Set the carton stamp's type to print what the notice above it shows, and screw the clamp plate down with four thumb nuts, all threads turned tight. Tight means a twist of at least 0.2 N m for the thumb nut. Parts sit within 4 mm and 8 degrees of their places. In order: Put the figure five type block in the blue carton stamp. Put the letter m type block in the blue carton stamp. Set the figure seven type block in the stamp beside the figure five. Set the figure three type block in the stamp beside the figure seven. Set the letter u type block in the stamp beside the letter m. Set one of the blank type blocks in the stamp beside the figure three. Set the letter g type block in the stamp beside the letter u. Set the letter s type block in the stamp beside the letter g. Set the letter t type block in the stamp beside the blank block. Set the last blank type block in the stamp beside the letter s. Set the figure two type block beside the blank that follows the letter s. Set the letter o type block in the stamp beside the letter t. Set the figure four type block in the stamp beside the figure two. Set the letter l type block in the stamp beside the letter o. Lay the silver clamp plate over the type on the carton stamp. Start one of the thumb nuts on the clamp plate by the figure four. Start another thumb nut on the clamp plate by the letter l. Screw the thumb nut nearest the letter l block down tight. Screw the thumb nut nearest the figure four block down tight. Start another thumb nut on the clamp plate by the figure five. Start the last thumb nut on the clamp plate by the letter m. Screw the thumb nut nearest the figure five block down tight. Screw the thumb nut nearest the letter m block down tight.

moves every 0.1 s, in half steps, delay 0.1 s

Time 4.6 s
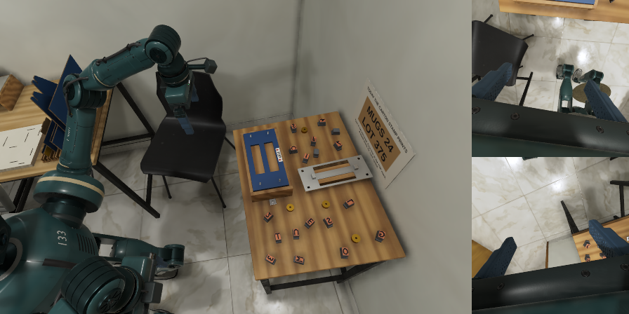C557 R441645263500600500503500600110e397602203 L453628373500600500497500400110e386604382

hold
R500496500 L500496500
R500484500e500484500 L500484500e500484500
R500468500e500468500 L500468500e499468502
R500456500e500458500 L500456500e501458498
R500448500e499458502 L500448500e502456494
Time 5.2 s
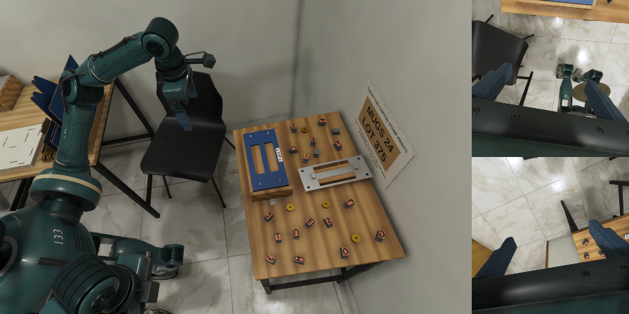C557 R441640263500600500503500600110e397599203 L453623373500600500497500400110e386600382

R500452500e499458502 L500452500e501456496
R500458500e499458502 L500458500e501458498
R500462500e500460500 L500460500e500460500
R500462500e500460500 L500462500e499460502
R500462500e501460498 L500462500e499460502
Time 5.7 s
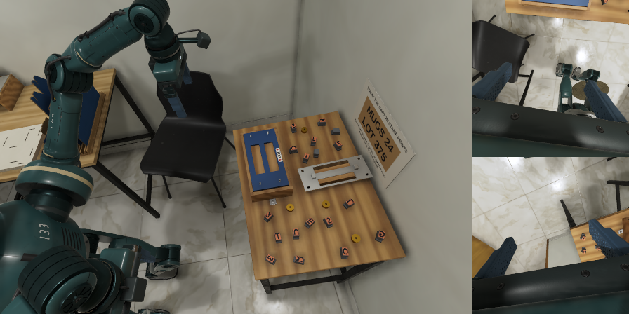C557 R441628263500600500503500600110e397587203 L453611373500600500497500400110e386589381

R500460500e500460500 L500460500e499460502
R500460500e500460500 L500460500e500460500
R500466500e501462498 L500466500e499462504
R500478500e502468497 L500478500e497470508
hold
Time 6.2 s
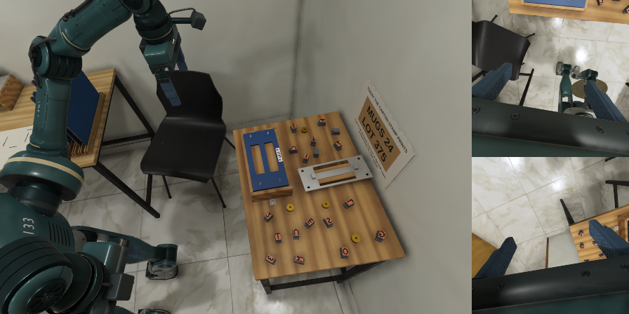C557 R441617263500600500503500600110e397576203 L453601373500600500497500400110e386578381

R500500500
hold
hold
hold
L500500500 B504502501
B511505504
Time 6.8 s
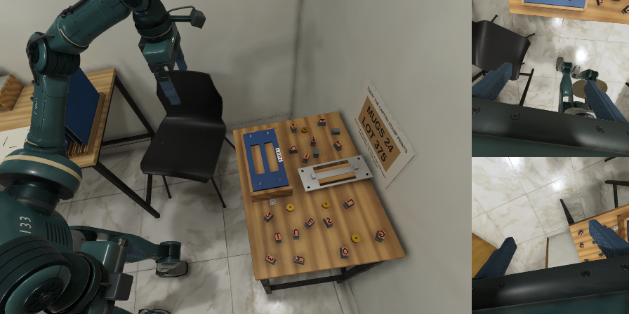C557 R441617263500600500503500600110e397574203 L453600373500600500497500400110e386576382

B520509508
B529513512
B538518515
B545521518
B550524520
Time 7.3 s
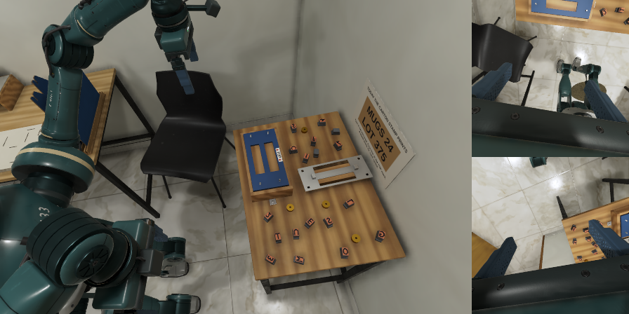C557 R453617272500600500500500600110e412574210 L462600382500600500500500400110e395576389

B555526522
B558528523
B560529524
B561529524
B560528524
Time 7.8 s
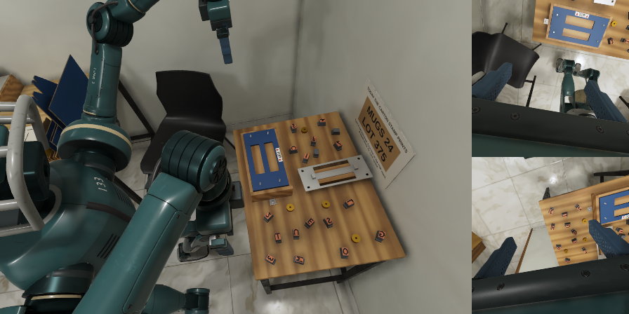C557 R485617296500600500491500600110e448574231 L484601407500600500508500400110e416576408

B558527524
B554526522
B550524520
B543521517
B536517514
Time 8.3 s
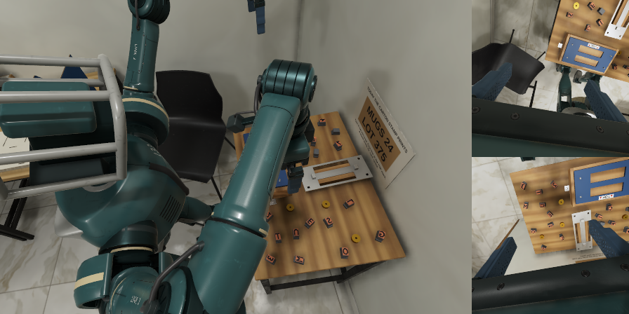C557 R514617323500600500483500599110e484574256 L504601434500600499517499401110e436576429

B529513511
B520509508
B511505505
hold
hold
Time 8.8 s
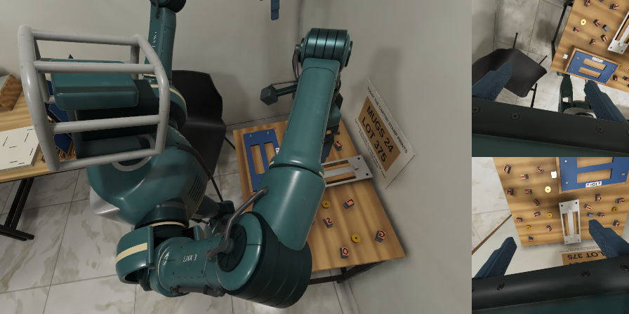C557 R527617337500600500479500598110e499574268 L512601447500600499521499402110e444576439

hold
hold
hold
L499500502
L494500505500498500500
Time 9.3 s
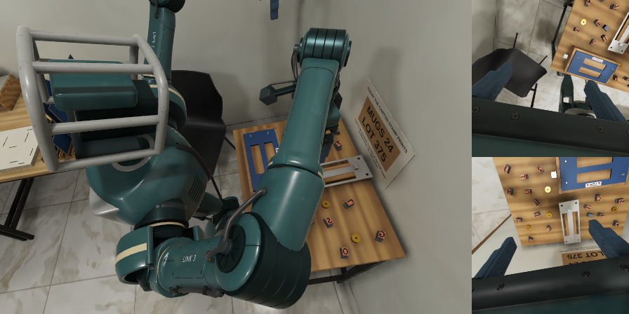C557 R526617336500600500479500598110e499574268 L512601446500600500521500402110e444576438

L485500516501496498500
L474502530503492500500
L461504540503488500500
L450506547503486500500e451506520
L440512557504484498500e442508523
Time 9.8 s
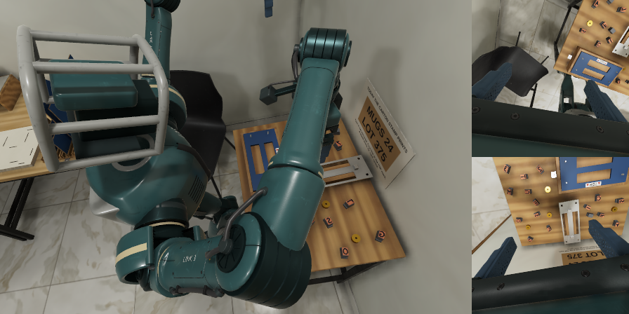C557 R526617336500600500479500598110e499574268 L506601452500600501527501404110e439577442

L432520561503482500500e435518528
L426532562502480501500e431528533
L424544558500482500500e430538534
L427556552497484500500e429548536
L430568544496486502500e435558535
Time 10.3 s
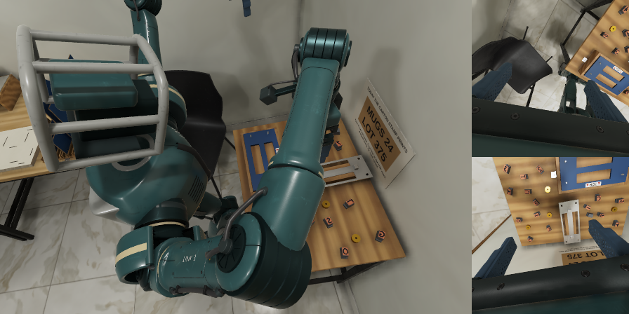C557 R526617336500600500479500598110e499574268 L488608468501600503542502409110e421583450

L439582536494488501500e439568536
L452596526492492501500e449582536
L468608515492496501500e463592535
L488620503492500501500
L510622487492504501500
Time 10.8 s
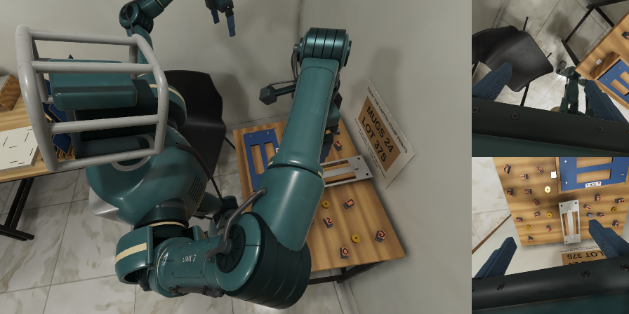C557 R526617336500600500479500598110e499574268 L473632476501600497550497414110e405604460

L528616471493510502500e517598524
L544606453496516499500e534598521
L560592440500520497500e549596515
L569582434500522497500e559586508
L570572436501520498500e567566502
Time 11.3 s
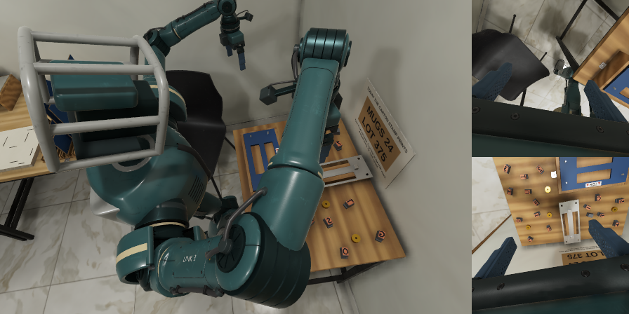C557 R526617336500600500479500598110e499574268 L482662467501600492540493409110e411632466

L570566440503516500500e569560496
L564558444504512501500e567550492
L558552449504512501500e560542488
L551544454506512499500e555530487
L543534458506510499500e545524487
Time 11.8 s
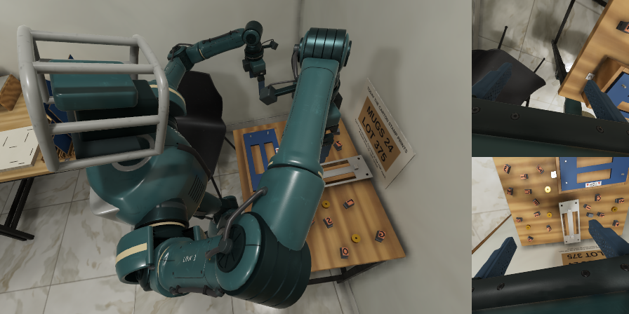C557 R526617336500600500479500598110e499574268 L501679451500600495526495404110e430648464

L535524464506508499500e540518488
L527518472503508500500
L516512482503506500500
L509506489
hold
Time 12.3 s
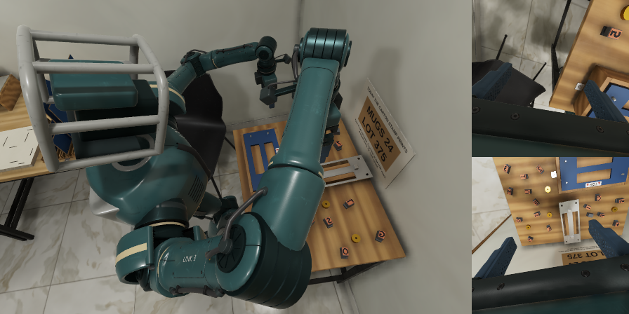C557 R526617336500600500479500598110e499574268 L510686442500600500518500402110e440652461

L500500500
hold
hold
R499520492500510500460 L509500492500500500460e507492501
R499544482500524500460 L522500479500500500460e522488497
R500576462500548500460 L542500459500500500460e547488488
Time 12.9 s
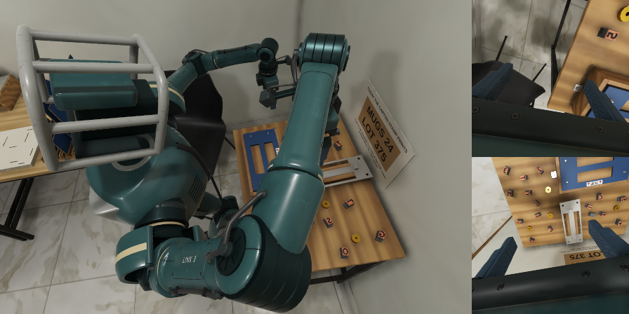C557 R526620335500600500484500599104e499575267 L511686440500600500518500402103e441652461

R497604445500570500460 L560500443500500500460e566496478
R496618436500580500460 L570500433500500500460e581494467
R496618436500584500460 L570502433501500498460e578498462
R496616436500584500464e505530448 L564512441501500498465e566504460
R496616436500584500500e522558439 L551528451
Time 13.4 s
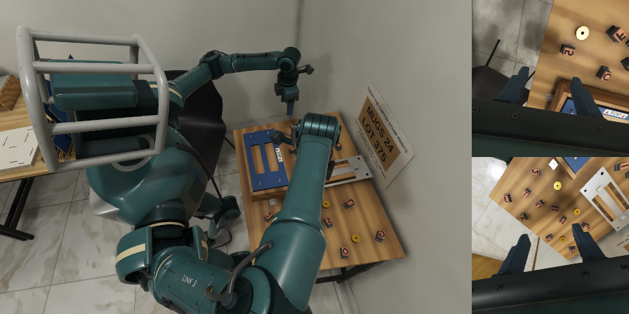C557 R525649320500600499550501586059e498578253 L528687424500600500518500402058e459650454

R495620435500584500500e531582431 L531556471
R496618436501584498500e529594431 L511580489
R496616436501584498500e520604432 L501572498
R496618436500584500500e510608435 L499548502
R496618436500584500500e498604440 L500522500
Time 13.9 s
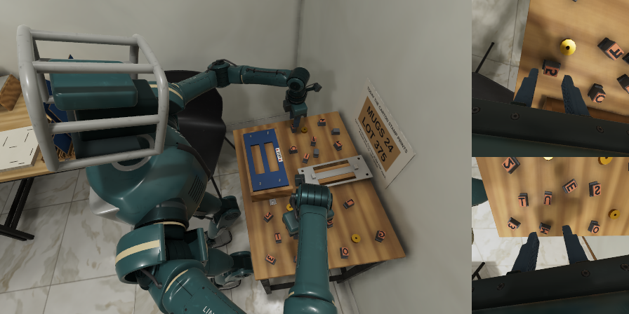C557 R524682302500600500597500525037e504600235 L534702419500600500518500402037e465656448

R496612441500580500500e490594451
R497586455500558500500e487570465
R500556474498534499500e494540482
R500526490498516499500
hold
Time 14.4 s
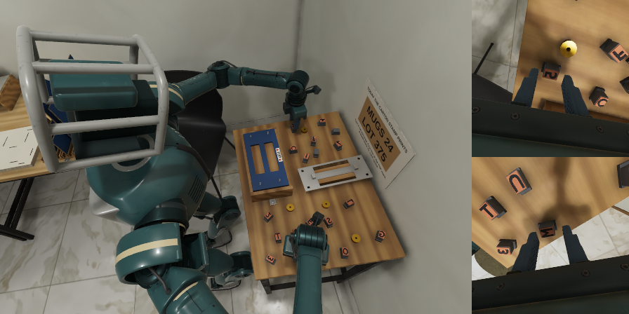C557 R523705291500600500596500472037e503621224 L534704419500600500518500402037e465657448

hold
L500500500
R500500500 L500502500
L500510500
L501520498500502500500
L501528498
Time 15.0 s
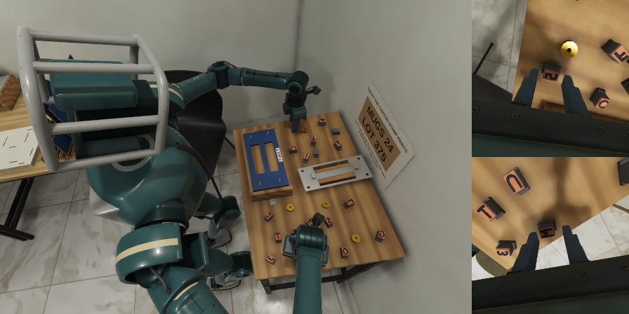C557 R523705290500600500596500471037e503622224 L534705419500600500518500402037e465657448

L500532500
L500526500
L500514500500500500477
hold
hold
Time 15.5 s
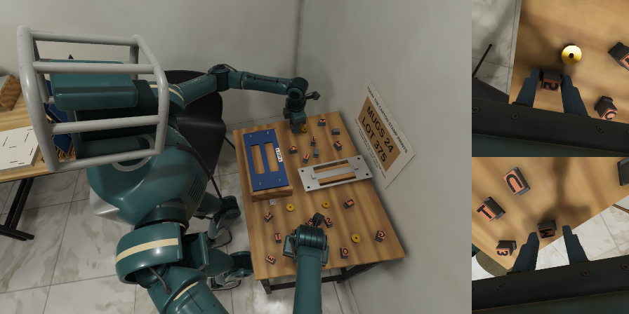C557 R523705290500600500596500472037e503622224 L534711419500600500517500401029e464660447

hold
L500496500
L500476500
L500448500
L500416497500502500500
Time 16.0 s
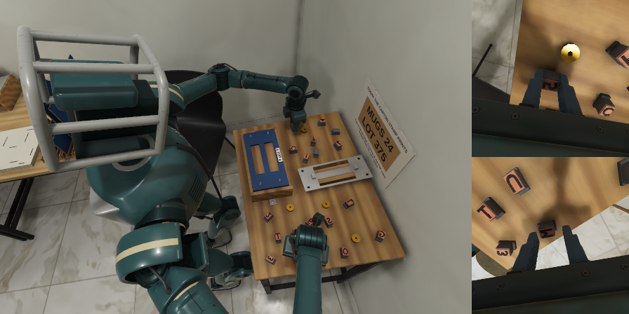C557 R523705290500600500596500472037e503622224 L534708419500600500517500401023e464659447

L495398494499508502500
L470410479499534502500e499462514
L445436460500564500500e482458526
L425470444500586500500e475470526
L414494435499600502500
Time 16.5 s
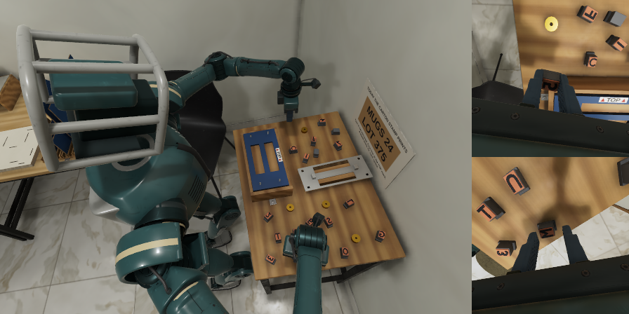C557 R523705290500600500596500472037e503622224 L526687413501600500483501401023e464650451

L408504433499606502500
L406504432499606502500
L407504430500604503500
L414504435500598503500
L436504452499574502500e504488501
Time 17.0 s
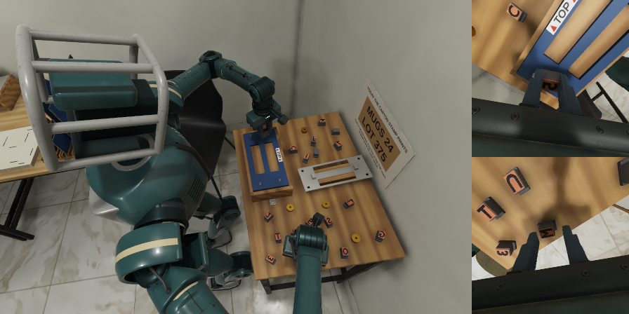C557 R523705290500600500596500472037e503622224 L501687395501600501409501458023e459649455

L461502472499544502500e504478505
L483500486499520502500e503484502
hold
hold
hold
L498504499500502500500
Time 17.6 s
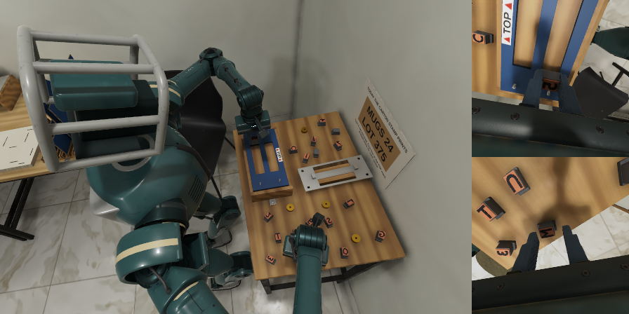C557 R523705290500600500596500472037e503622224 L493687389500600500401500487023e460646455

L497510500
L497524500
L500534500
L500532500
L500524500
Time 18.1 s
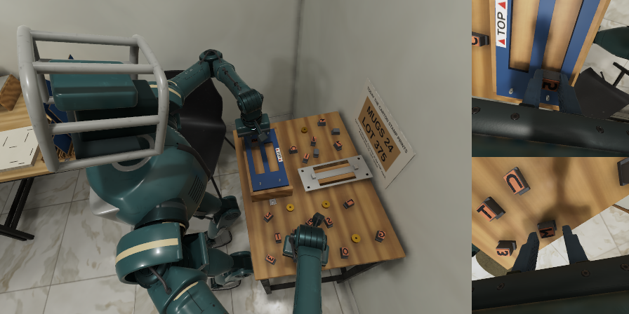C557 R523705290500600500596500472037e503622224 L493692389500600500401500488023e459649455

L499514502
L499508504
L499506504
L500506503
hold
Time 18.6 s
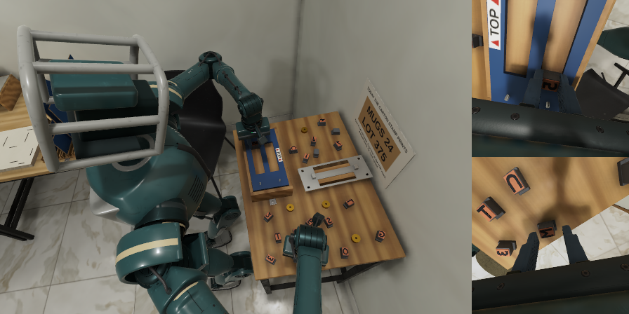C557 R523705290500600500596500472037e503622224 L493696389500600500401500488023e457650455

L499500502500500500500
hold
hold
R496502499
R493506499
R493510499500502500500
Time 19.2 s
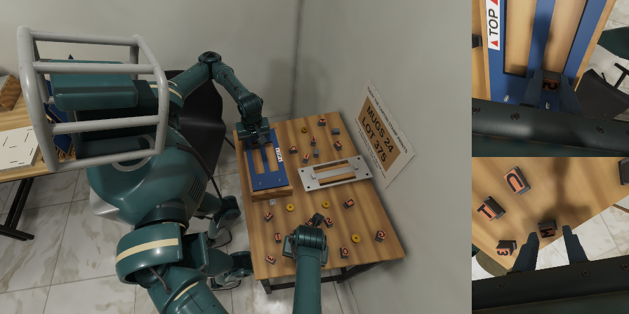C557 R523706290500600500596500472037e503622224 L493696390500600500401500488023e457650455

R493512499
R496522499
R500530500 L502500501500500500511
R502524501
R502512501500500500477
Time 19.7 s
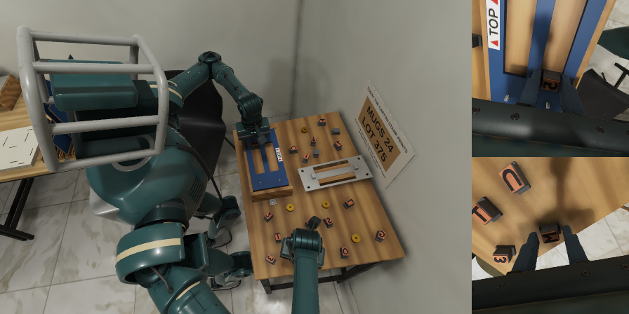C557 R521711290500600500596500471037e503624224 L493696390500600500401500488033e457650455

R500506500
hold
R500500500
R500496500
R500474500 L500488500
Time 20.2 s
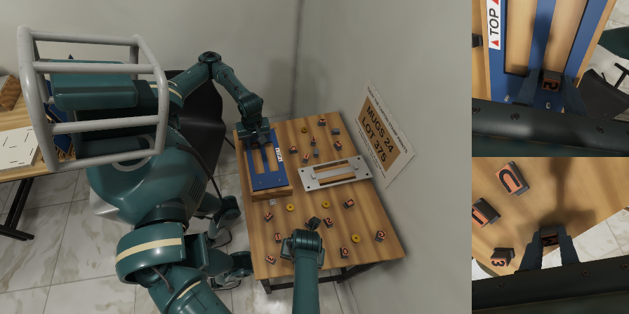C557 R521712290500600500596500471023e504625225 L493696390500600500401500488034e457650455

R499446502500502500500 L500476500
R497416513500514500500 L501468498
R495398529500530500500 L508466499500494500503
R490416558500558500500 L539478502500476500500
R486446583500586500500 L570494504501456498500
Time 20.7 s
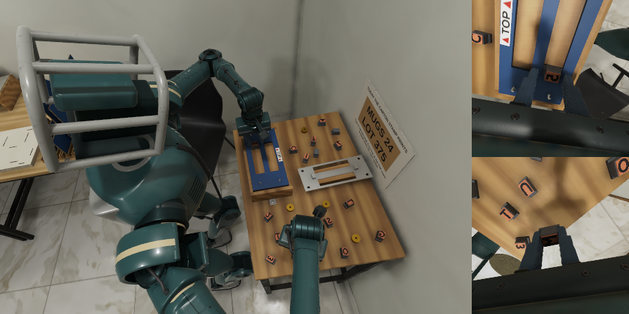C557 R521693295501600500589500455023e502619224 L495689390500600500401500484037e458648455

R485474597500600503500e556466587 L595500505501440496500
R485490600502606501500e553468595 L612500506501430496500
R484498602501608498500 L619500507499424494500
R483502603502608501500 L622502506501422493500
R484502605502610501500 L622504506499422492500
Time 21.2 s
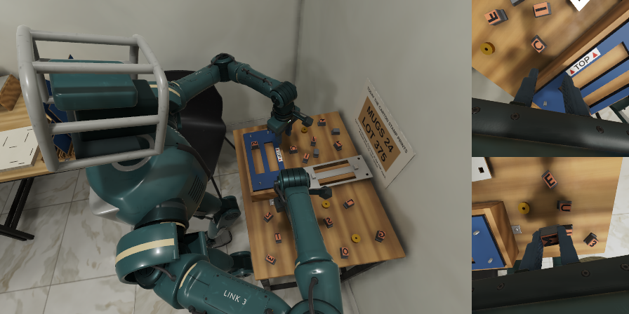C557 R516688321500600499515499401023e515611247 L523689391503600501429503430037e470648447

R484500605503612500500e521484610 L625508506498422493500
R483500603501612498500e512482608 L625522506498422493500
R484500602500610500500e504486609 L622540506499422492500
R486500580502586501500 L595540505499438492500
R492500552503556500500 L560528504498460493500
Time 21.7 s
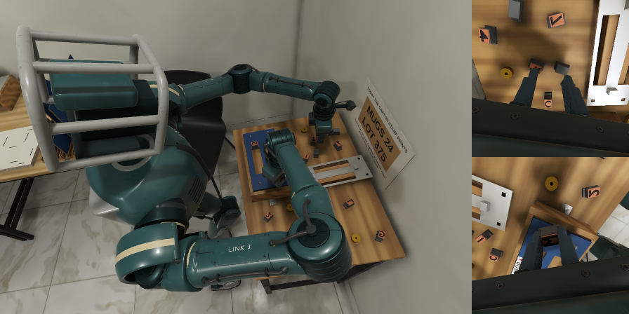C557 R512688349500600499424500436023e520607277 L556695393506600503494503400037e486649430

R496498535503538500500 L543520503499474494500
R495498532500534500500 L539520502498476496500
R493500532500534500500e491488534 L540520501498476496500
R490502533499534502500e460432560 L540518504500476497500
R494500531500532500500e433400580 L539518502500476497500
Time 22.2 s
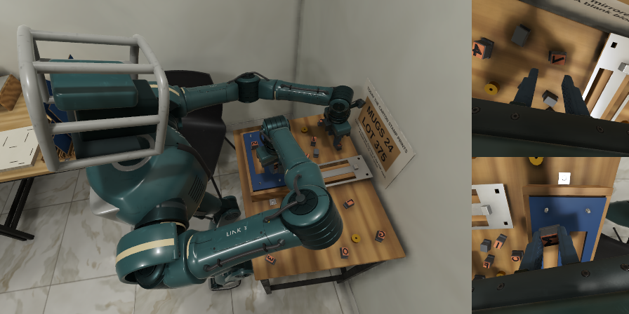C557 R510688359500600500405500468023e519605289 L568701393509600503521501402037e491649418

R498498532501532498500e427414575 L534518501500478497500
R500498520502522501500e453454547 L523514500500486497500
R502498507500508500500e482484516
R500500500
R498502499500500500500
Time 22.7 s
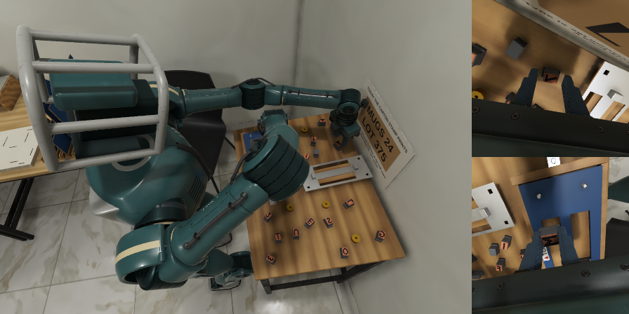C557 R510688365500600500401500487023e505588304 L574704393510599503533500406037e495648408

hold
hold
hold
R498500499
hold
hold
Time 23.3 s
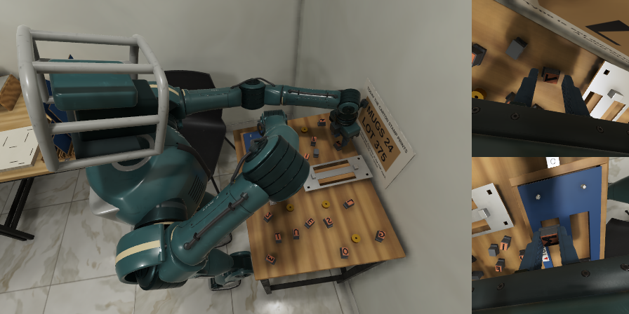C557 R509688364500600500401500487023e505588304 L574704393510599503533500406037e495648409

R500504503500502500500
R499510504e493500512
R498524503500502500500e492504519
R500534500e497510520
R500532500e501512516 L502500501
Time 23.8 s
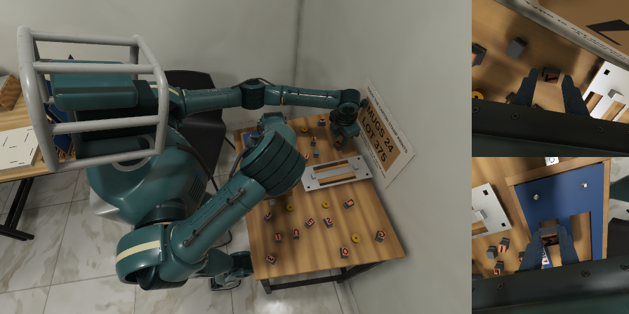C557 R509692365500600500401500488023e505589306 L574704393510599503533500406037e495648409

R500524500e501508511
R501514498e501504506
R501508496
R501506496
R501504498
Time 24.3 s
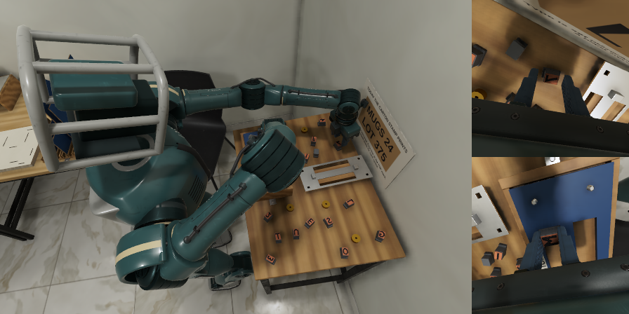C557 R509697364500600500401500488023e505591309 L574704394510599503533500406037e495648408

hold
hold
R498502499500500500511 L500508497
L499516494
L499526494
R500498500 L500532497
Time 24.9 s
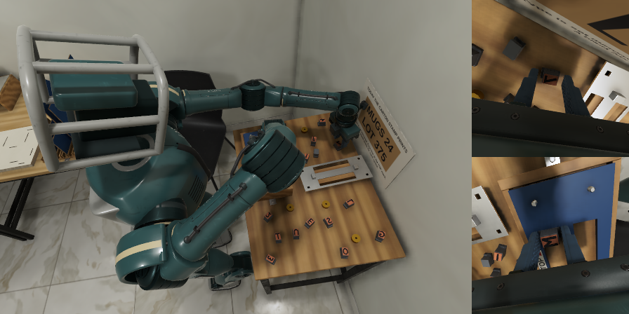C557 R509697364500600500401500488034e505591309 L574706393510599503533500406037e495649408

R500488500 L500526500
R500476500500498500500 L502514501500500500477
R499466494500488500500
R500466487500472500503
R497478475499442502500
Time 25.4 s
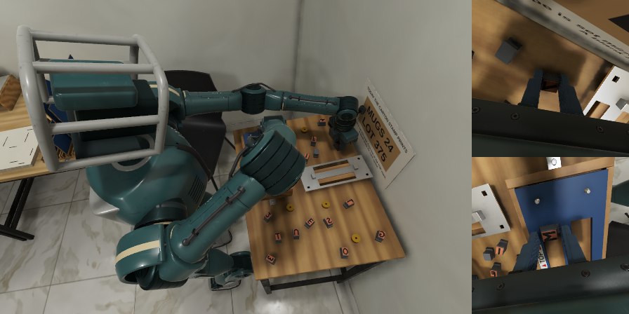C557 R509691363500600500402500482034e504589307 L574711393510599503533500406024e495651406

R495492461499416502500
R496500456499402502500
R494502455499400502500 L500496500
R494500455499398502500 L500476500
R493500454499398502500 L497448500
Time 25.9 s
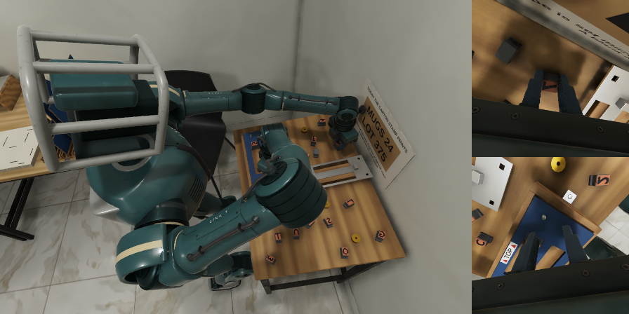C557 R508690353499600499447498415037e510590294 L574710393510599503533500406023e495651406

R493500454499398502500 L484416498500510500500e494470546
R494500455500400503500 L467398494499522502500e486466563
R495500458499408504500 L438416492499540504500e474482576
R495500464499416504500 L412444490501556506500e464500581
R495500464500416503500 L395468489501566506500e452510584
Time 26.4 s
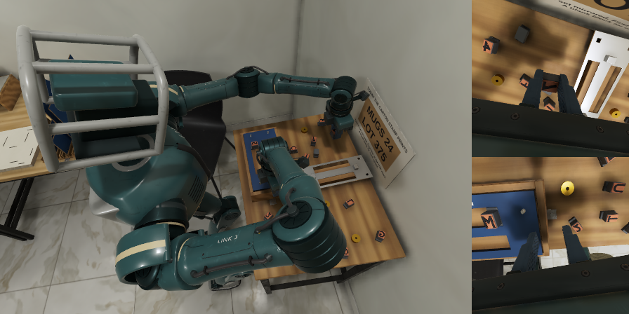C557 R506690340498600497535498406037e515595280 L564689391510600502511500401023e492645420

R495500458500408503500 L379486487499576504500e446514582
R494502455499400504500 L368498484498584506500
R494500455499398504500 L364504483498586506500
R494500455501398506500e498512453 L365504484498586503500
R493504454501398506500e497512452 L363504484498588503500
